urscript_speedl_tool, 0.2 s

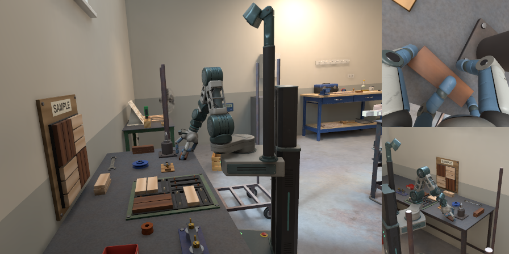R -68 448 1479, -41 91 4, 9 0 100, 140, tips 0 -80 157, 41 0 158, 0 79 157, 13 0 136. Base. Camera 467, -1 19 98, 100 6 0

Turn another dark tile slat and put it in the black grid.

speedl(in_tool([0.000, 0.000, 0.000, 0.00, 0.00, 0.00]), a=5)
rq_move(57)
set_thumb([0.000, 0.009, 0.004])
set_index([0.000, 0.000, 0.000])
set_middle([0.000, -0.008, 0.002])
set_ring([0.000, 0.000, 0.000])
set_base([0.000, 0.000, 0.00])
